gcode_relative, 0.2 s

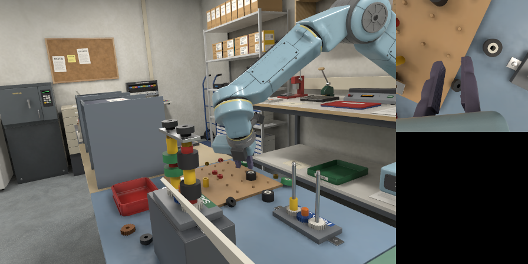R 579 -220 99, -40 -28 -87, -58 81 0, 22. Camera 981 324 344, -42 -88 -22, -89 45 -8

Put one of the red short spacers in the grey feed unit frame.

G91 G1 X1.5 Y-49.2 Z-9.2 A-0.3 B0.4 C1.6 S21.9
